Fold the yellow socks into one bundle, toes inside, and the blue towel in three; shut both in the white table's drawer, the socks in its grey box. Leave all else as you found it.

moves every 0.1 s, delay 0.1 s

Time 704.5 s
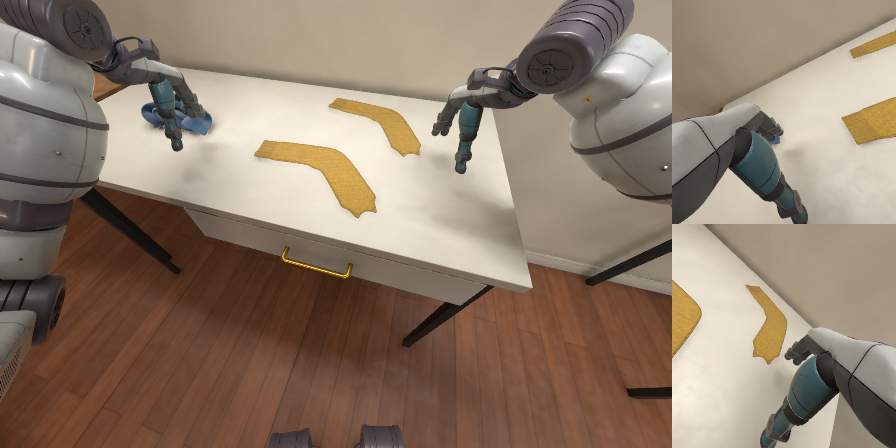C554 R564580365500600500497500600119t521486652i530630654m506630655e648570272 L407576382500600500504500400119t521513652i530370654m506370654e366595278

hold
R500498500 L500498500
R500494500e501492499 L500493500e501495500
R500488500e501484498 L500487500e502489500
R500481500e501478497 L500481499e503483499
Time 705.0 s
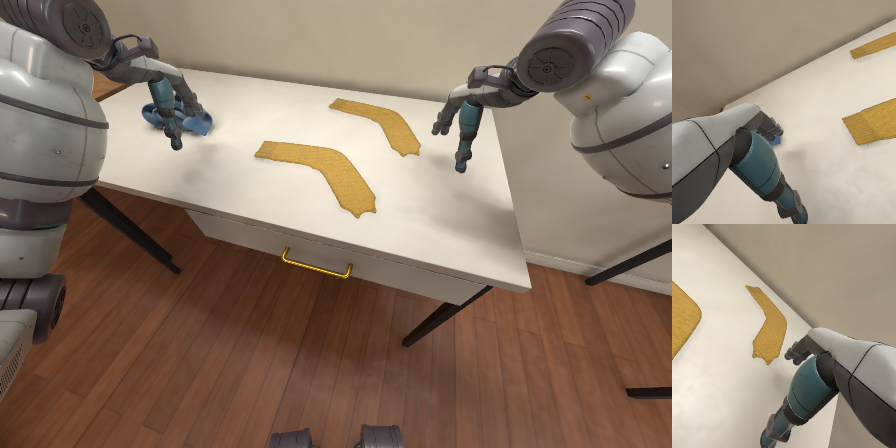C554 R564580366500600500497500600119t521486652i530630654m506630655e648570272 L407576382500600500504500400119t521513652i530370654m506370654e366595279

R500477499e501475498 L500478499e503479499
R500473500501500500500e500473499 L500474500e502476500
R500472500e500474500 L500472500e502476502
R500476500e500477499 L500476500501500500500e502479501
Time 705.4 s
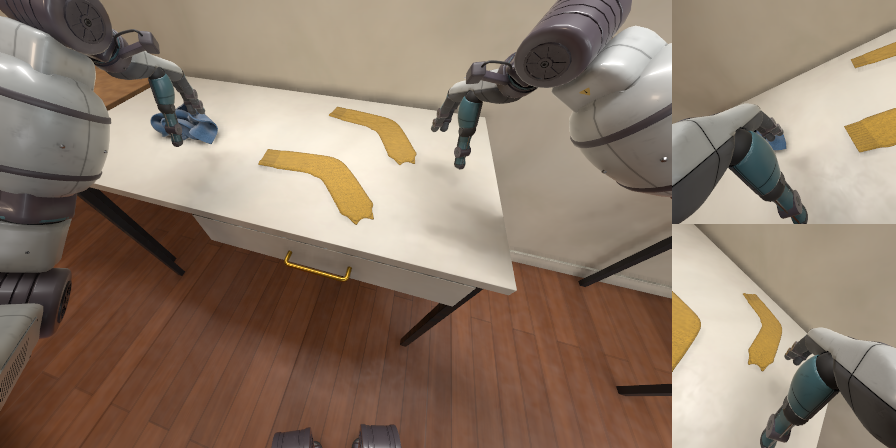C554 R564578368501600501497499600119t521486652i530630654m506630655e648569274 L407574385500600500504500400119t521513652i530370654m506370654e367596281

R500480500e500479499 L500480500e502481499
R500481500e500479499 L500481500e502481499
R500480500e499479499 L500480500e502479500
R500479500e499478499 L500479500e502478500
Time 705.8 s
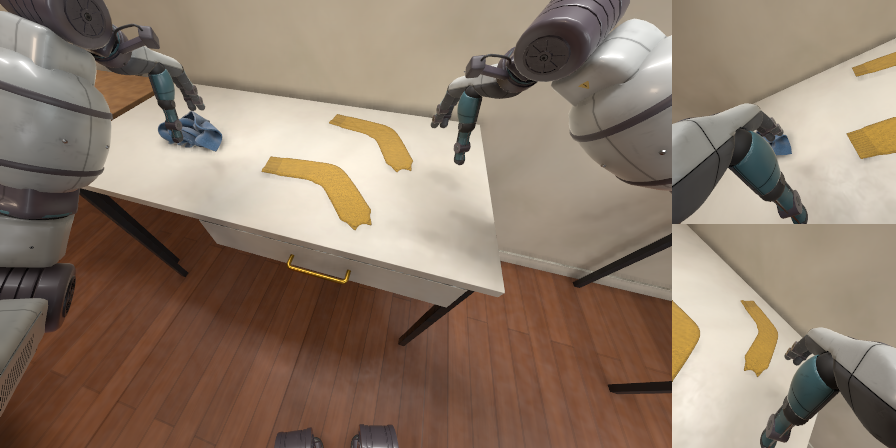C554 R564577370501600501497499600119t521486652i530630654m506630655e648568276 L407573386500600501504501400119t521513652i530370654m506370654e368595283

R500478500e499477499 L500477500e502477500
R500476500e500476499 L500476500e502477500
R500478500e500477498 L500479500e502478499
R500479500e500477498 L500479500e502478498
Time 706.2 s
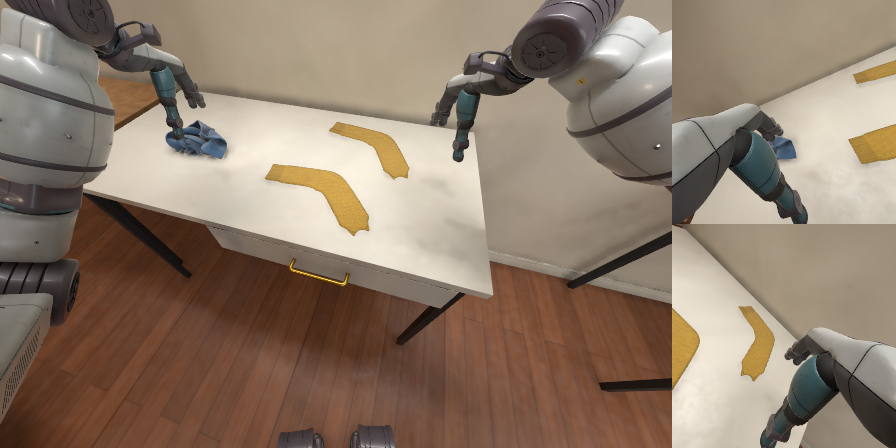C554 R564577372500600501497499600119t521486652i530630654m506630655e647568277 L407573389500600501504501400119t521513652i530370654m506370654e368595285

R500477500e500475498 L500477500e502476499
R500477500e500475498 L500476500e502476499
R500477500e500475498 L500477500e502477498
R500478500e500475498 L500478500e502477498
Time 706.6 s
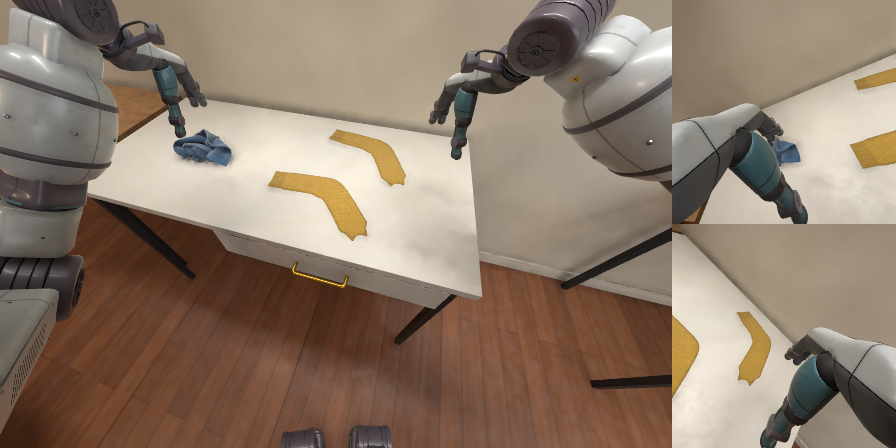C554 R564578375500600501497499600119t521486652i530630654m506630655e647567279 L406574391500600501504501400119t521513652i530370654m506370654e369596288

R500478500e500475497 L500479501e502477497
R500480500e499475496 L500480500e502477497
R500482500e499476496 L500482500e503478495
R500488500e500477494 L500488500e503480493
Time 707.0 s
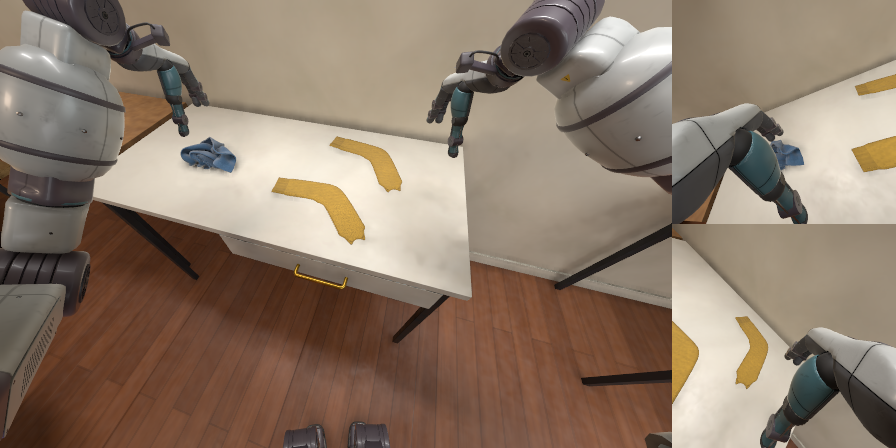C554 R563579378500600501497499600119t521486652i530630654m506630655e647567282 L406575395500600501504501400119t521513652i530370654m506370654e370596290

R500494500e500484495 L500494500499500500500e503487494
R500501500499500500500e500493498 L500501500
L500504500
L500500501
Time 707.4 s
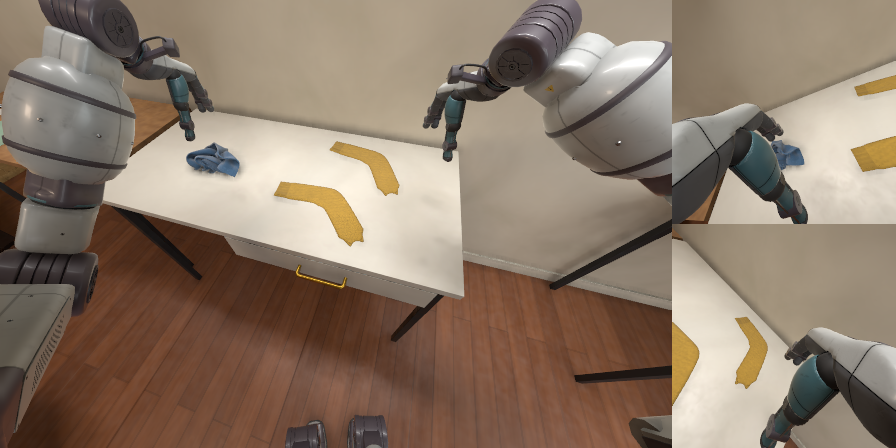C554 R563584381501600500497500600119t521486652i530630654m506630655e646567283 L406581398500600500504500400119t521513652i530370654m506370654e371597291

hold
hold
hold
B500501499
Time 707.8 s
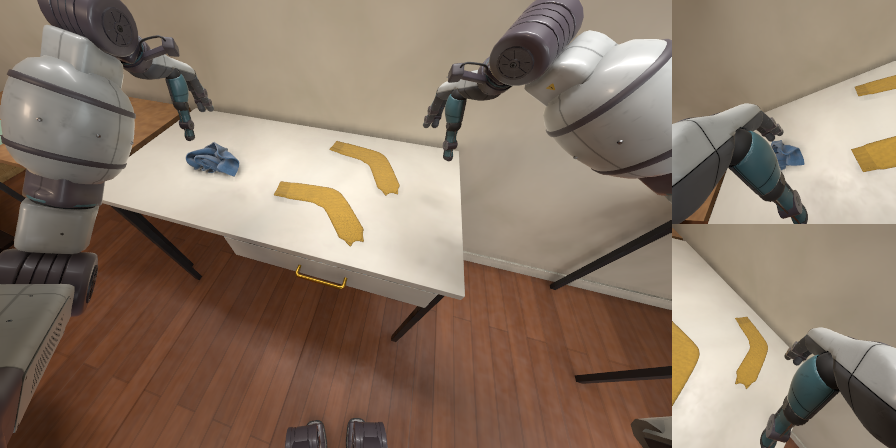C554 R563584381501600500497500600119t521486652i530630654m506630655e646567283 L406580397500600500504500400119t521513652i530370654m506370654e371597291

B500504496
B500507493
B501509490
B501512488
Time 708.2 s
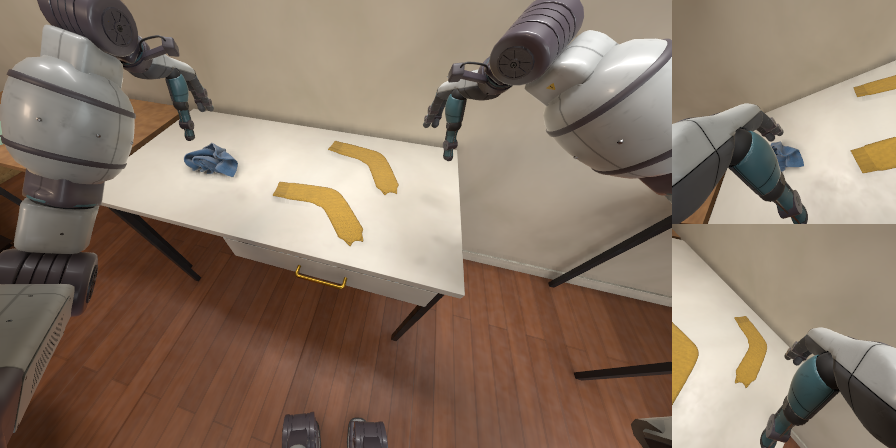C554 R563584381500600500497500600119t521486652i530630654m506630655e646567283 L406580397500600500504500400119t521513652i530370654m506370654e370597290

B501515486
B501517483
B501519480
B501522477
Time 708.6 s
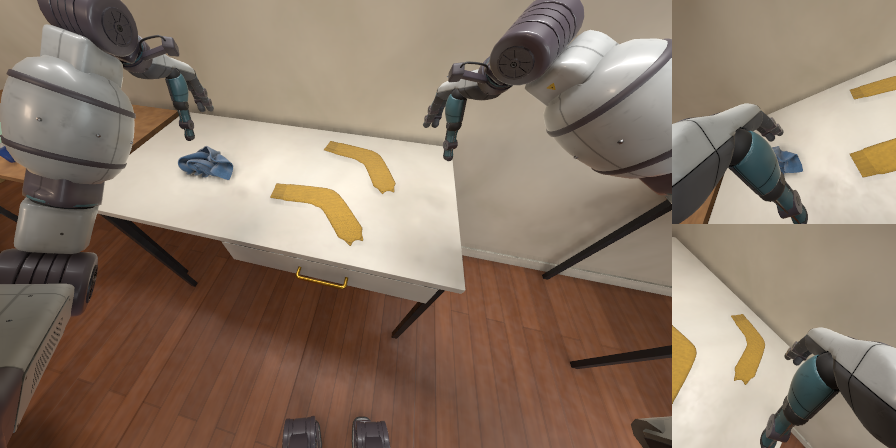C554 R563584381500600500497500600119t521486652i530630654m506630655e647567284 L406580397500600500504500400119t521513652i530370654m506370654e371597290

B502525475
B502527473
B502528471
B502530469
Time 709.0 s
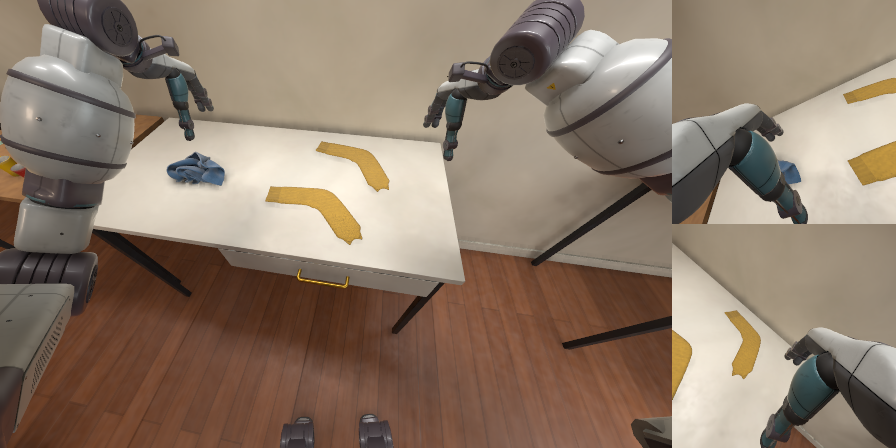C554 R563584381500600501497500600119t521486652i530630654m506630655e647567284 L406580397500600500504500400119t521513652i530370654m506370654e371597289

B503532467
B503534465
B503536464
B503537463
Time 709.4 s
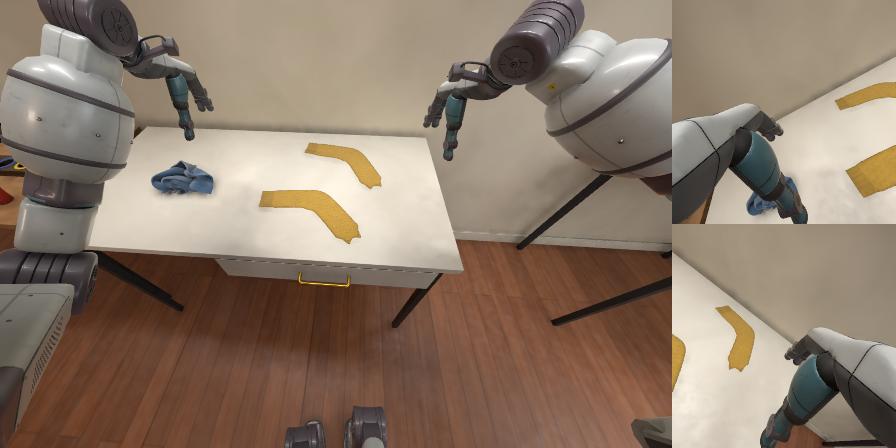C554 R563584381500600501497499600119t521486652i530630654m506630655e647567285 L406580397500600500504500400119t521513652i530370654m506370654e371597289

B503538461
B503539460
B503540459
B504541458
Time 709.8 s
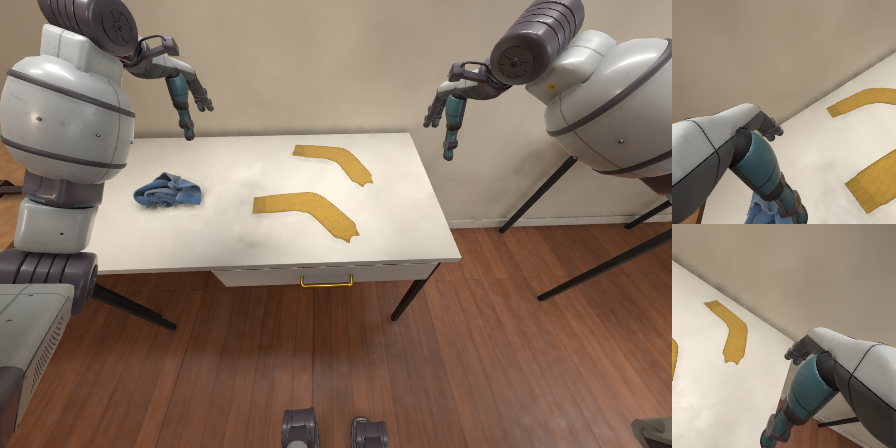C554 R563583381500600501497499600119t521486652i530630654m506630655e647567285 L406580397500600500504500400119t521513652i530370654m506370654e371597289

B504541458
B504541458
B503542458
B503542457
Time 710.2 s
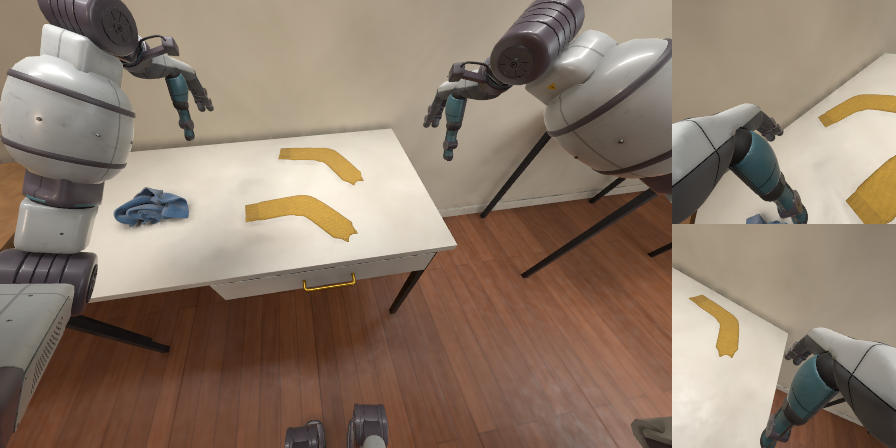C554 R563583381500600501497499600119t521486652i530630654m506630655e648567285 L406580397500600500504500400119t521513652i530370654m506370654e371597289

B504541457
B504541458
B504541459
B503540459
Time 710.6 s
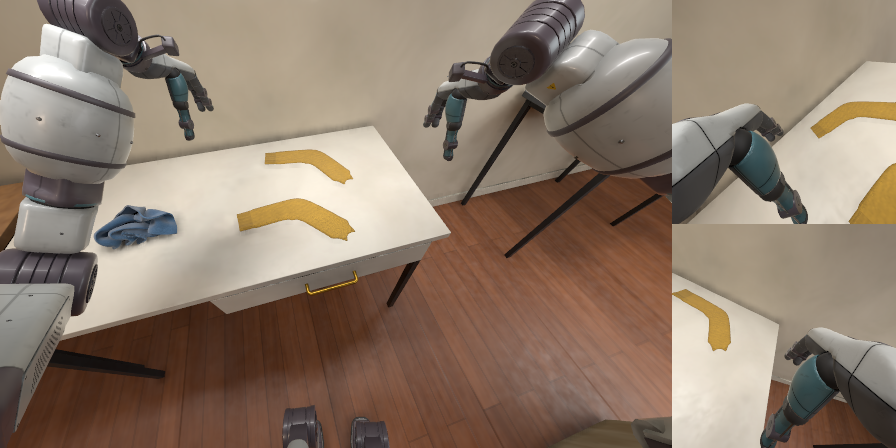C554 R563583381500600501497499600119t521486652i530630654m506630655e647567285 L406580397500600500504500400119t521513652i530370654m506370654e371597289

B503539460
B503537461
B503536463
B503535464
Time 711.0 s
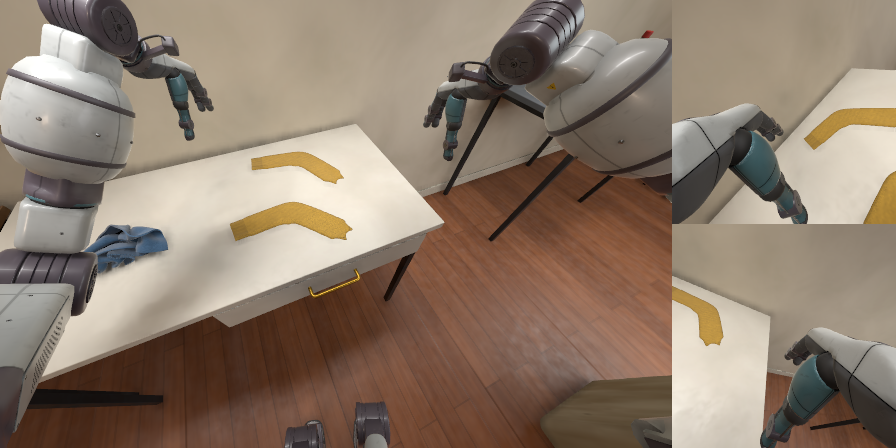C554 R563583381500600501497499600119t521486652i530630654m506630655e647567285 L406580398500600500504500400119t521513652i530370654m506370654e371597289

B503534466
B503532468
B502530470
B502528471
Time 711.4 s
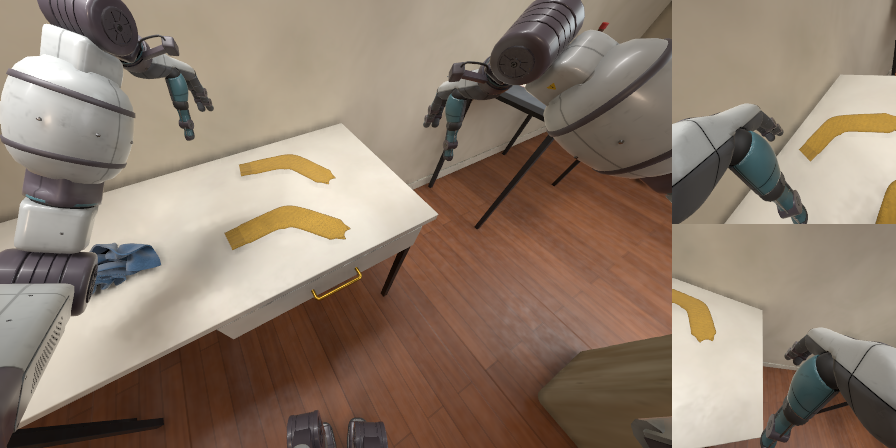C554 R563583381500600501497499600119t521486652i530630654m506630655e647567284 L406580397500600500504500400119t521513652i530370654m506370654e371597289

B502526473
B502523476
B501521479
B501519481
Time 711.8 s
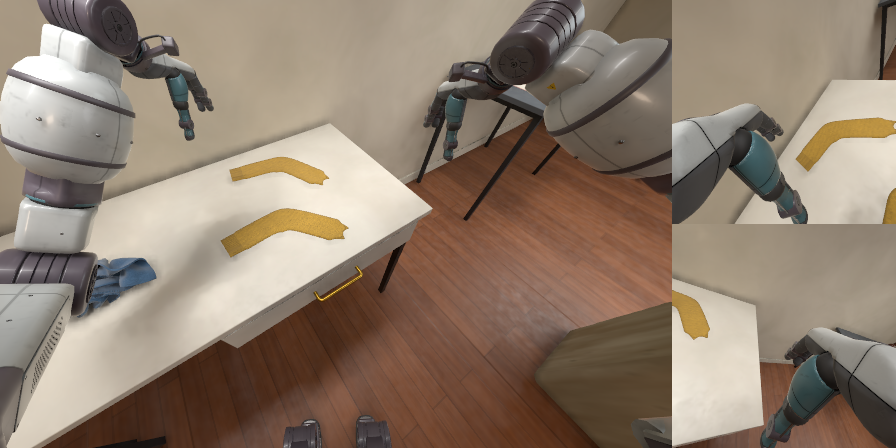C554 R563583381501600501497499600119t521486652i530630654m506630655e647567284 L406580397500600500504500400119t521513652i530370654m506370654e371597290

B501516483
B501513486
B500511489
B500509492
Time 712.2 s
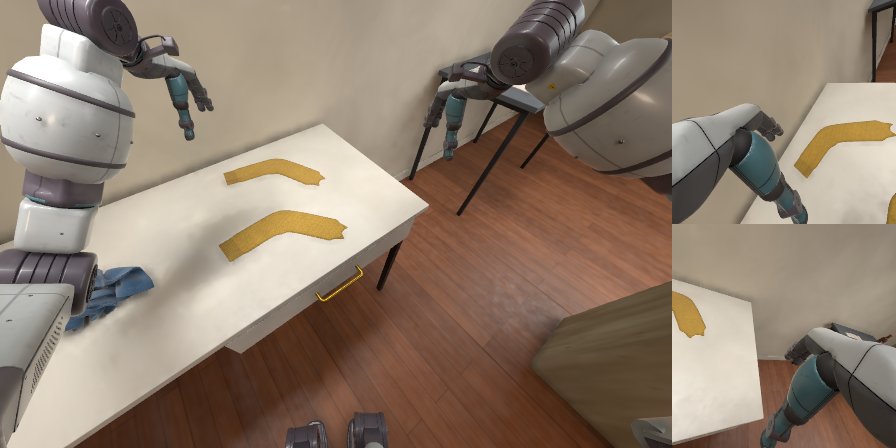C554 R563583381501600501497499600119t521486652i530630654m506630655e647567283 L406580397500600500504500400119t521513652i530370654m506370654e371597290

B500506494
hold
hold
hold
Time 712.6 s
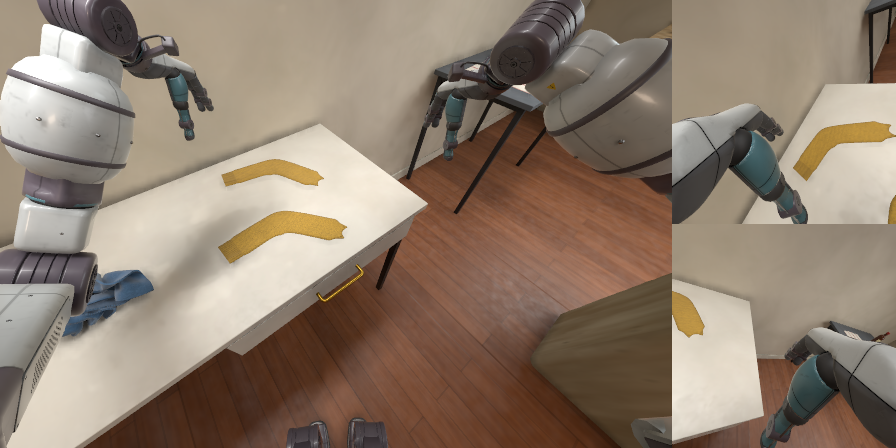C554 R563583381501600501497499600119t521486652i530630654m506630655e647567283 L406580397500600500504500400119t521513652i530370654m506370654e371597291

hold
hold
hold
Rt500502501i500498501m500498500 L497513506500508500500t500498501i500502501m500502500
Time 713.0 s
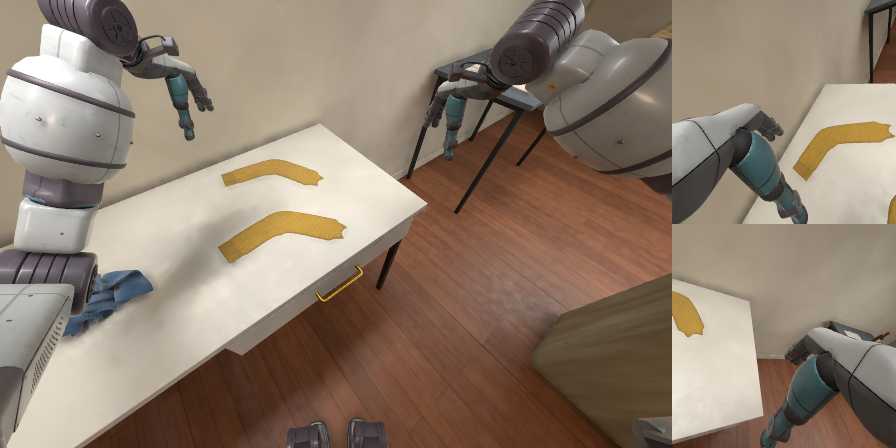C554 R563583381500600500497500600119t521486652i530630654m506630655e646567283 L406580397500600500504500400119t521513652i530370654m506370654e371597291

Rt500505501i500495501m500494500 L496526512501515500500t500495501i500505501m500506500
Rt500508501i500492501m500491500 L494534515501519499500t500492501i500508501m500509500
Rt500510501i500491500m500490500 L494533516501519499500t500491501i500509500m500510500
Rt500510500i500490500m500490500 L494532516501519499500t500490500i500510500m500510500
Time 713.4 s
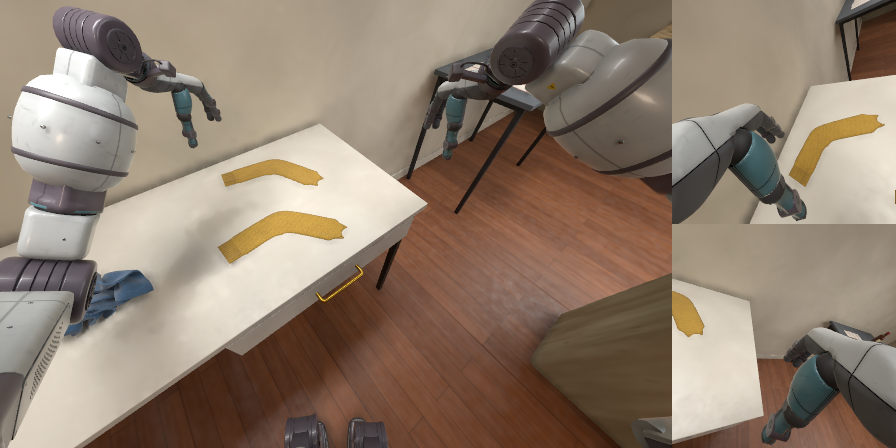C554 R563583381501600501497500600108t522494653i530622655m506623654e646567283 L404590402500600501483501401108t522507653i530378655m506377654e370599288

Rt500510500i500490500m500490500 L495532515502518499500t500489500i500510500m500510500
Rt500510500i500490500m500489500 L494532514502518499500t500489500i500510500m500511500
Rt500511500i500490500m500489500 L494533515501519499500t500490500i500510500m500511500
Rt500511500i500490500m500489500 L494532515501519499500t500489500i500510500m500511500
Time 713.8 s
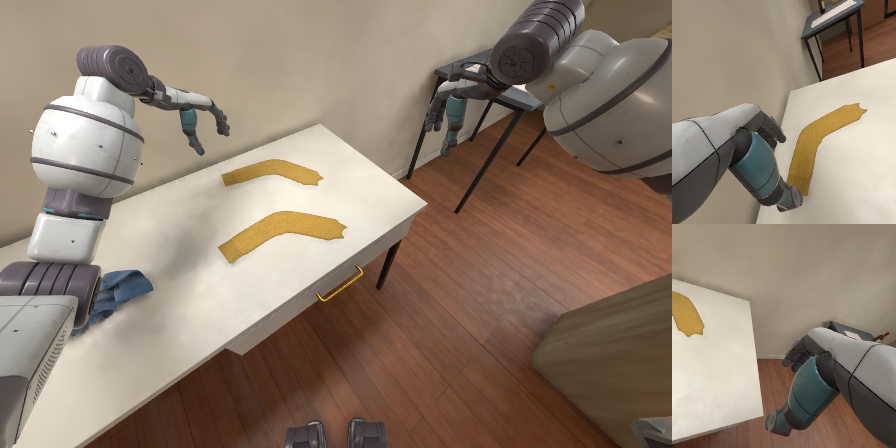C554 R563583381501600501497499600082t522506653i530609655m506609654e646567283 L402603409501600502458502409081t522493653i530391655m506391654e370602287

Rt500510500i500490500m500489500 L494532515501518499500t500490500i500510500m500511500
Rt500509500i500489500m500489500 L495533515501518499500t500490500i500511500m500510500
Rt500508500i500495500m500495500 L495533516501519500500t500492500i500505500m500505500
Rt500502500i500496500m500497500 L494535517502519500500t500498500i500504500m500504500
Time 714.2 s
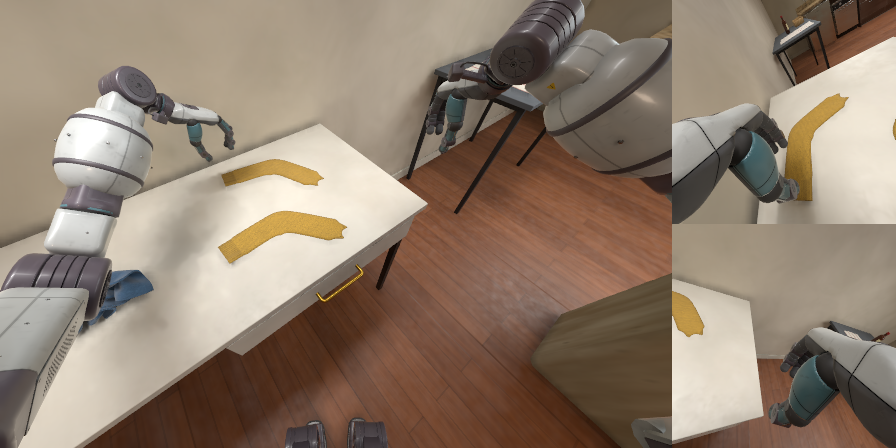C554 R563583381501600501497499600056t522519653i530595655m506595655e646567283 L400617415503600502435504424055t522481653i530405655m506404654e374601290

Rt500502500 L494537518502518500500t500498500m500502500
Ri500496500m500498500 L493540519501518500500t500496499i500505499m500503499
Rt500509499i500493499m500496499 L493538519501517500500t500499500i500501500m499500500
Rt500501500i500500499m500499500 L495525512501511500500i500499500m500499500
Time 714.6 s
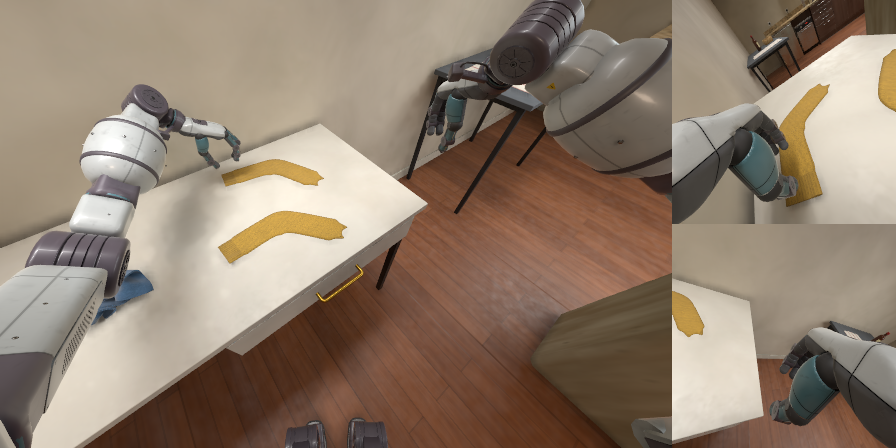C554 R563583381501600501497499600050t522522653i530592655m506593654e647567283 L397633422505600502417505445048t522476653i530409654m506408654e381597299

Ri500503500m500501500 Lt500501500
hold
L500499499500500501500
hold
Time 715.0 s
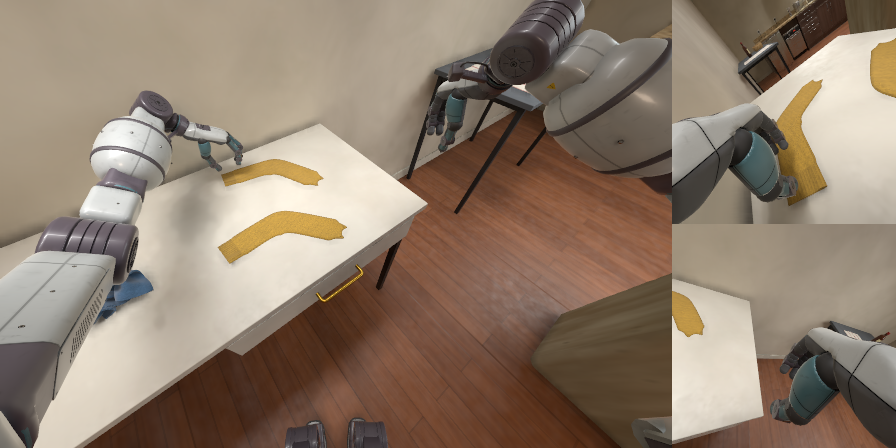C554 R563583381501600501497500600050t521523653i530593655m506593654e646567283 L397637425505600503413506450050t522477653i530407655m506406654e385594304

hold
hold
hold
hold
R499501499499500501500
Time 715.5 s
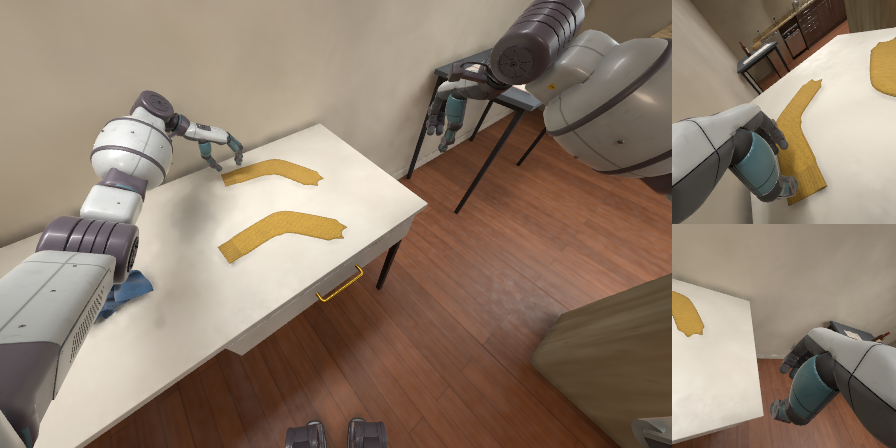C554 R563584381501600500497500600050t521523653i530593655m506593654e646567282 L397637424504600502413505450050t522477653i530407655m506406654e385593304

R497503498498500502500
R495505497498500503500
R494507495497501505500
R492509493495501506500
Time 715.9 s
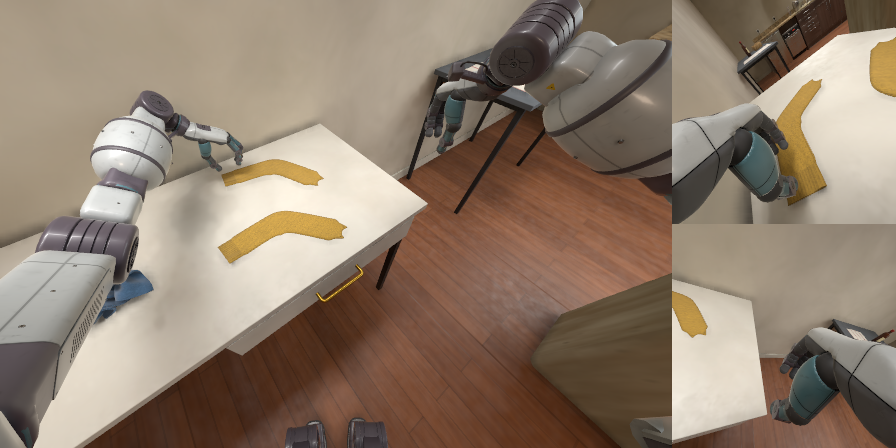C554 R562584380498600499497501600050t521523653i530593655m506593654e646567282 L397637424504600502413505450050t522477653i530407655m506406654e385593304

R489510492494501508500
R485510492493501510500e500502499
R481510492492502512500e499502500
R478510492491502513500e498504501
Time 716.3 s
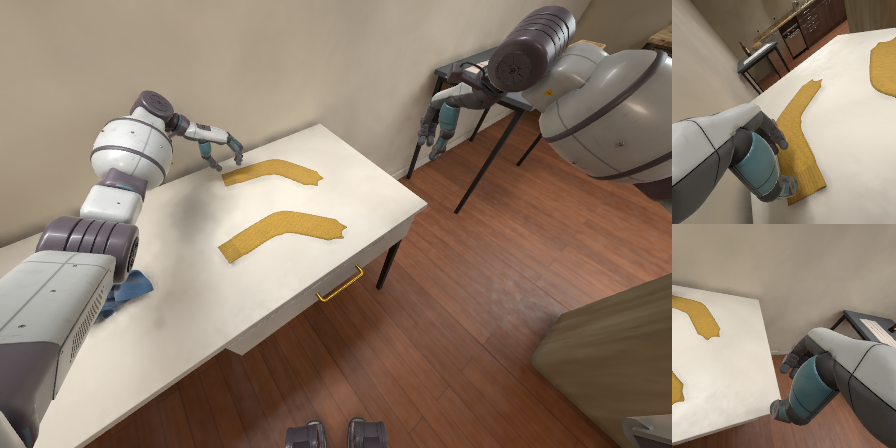C554 R557588377487599491498509600050t521523653i530593655m506593654e646569282 L397637425504600502413505450050t522477653i530407655m506406654e385594305

R473509492490502516500e496505503
R468507492489503518500e495507504
R463503493488503520500e494508505
R460500495487504522500e493508506
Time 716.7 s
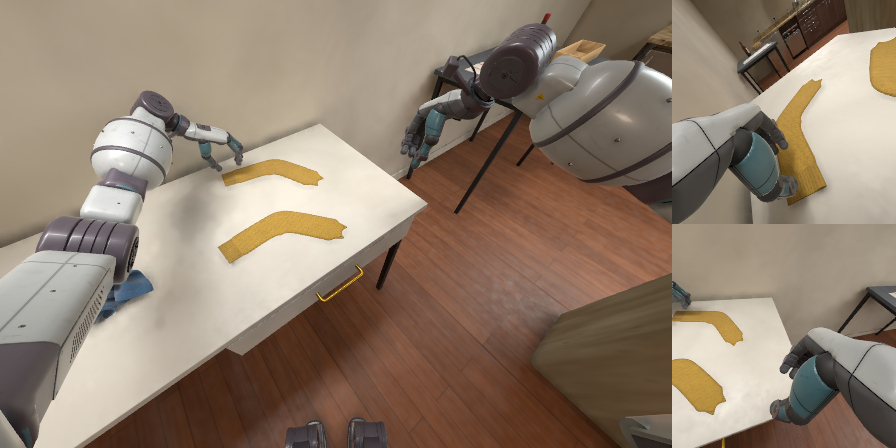C554 R545592373465591478497522597050t521523653i530593655m506593654e645571283 L397637424504600502413505450050t522477653i530407655m506406654e385594305

R458497496486505524500e493508506
R457494497484507525500e492509506
R458490499482508526500e491510507
R458485501480509528500e490511507
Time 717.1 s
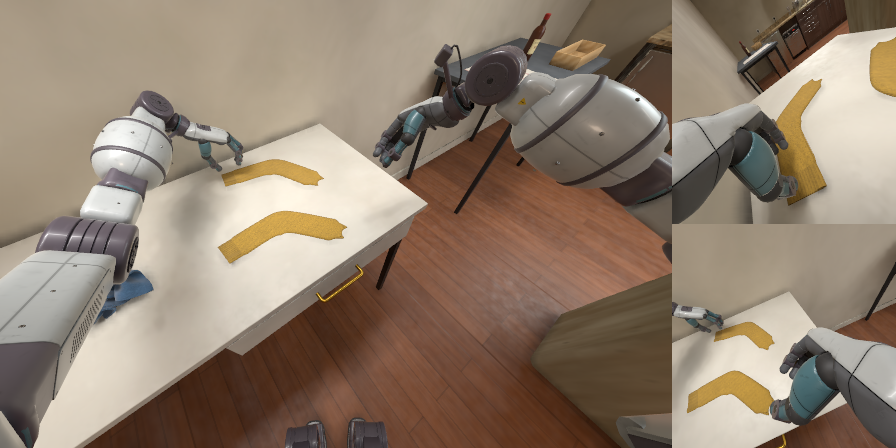C554 R526590371436569466494540591050t521523653i530593655m506593654e641575286 L397637424504600502413505450050t522477653i530407655m506406654e385594305

R460483503478510528500e490512507
R463480507476511529500e489511507
R467478512474511529500e489512507
R471477517471512529500e488512508
